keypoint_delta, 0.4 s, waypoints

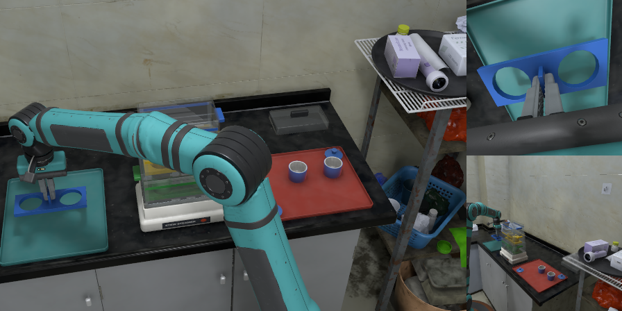R -448 1045 1068, -1 100 0, -98 -1 -22, 5. Base. Camera 1893, 2 65 76, 100 -2 0

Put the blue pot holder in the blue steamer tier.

R534337508496499500505499502 B500500500
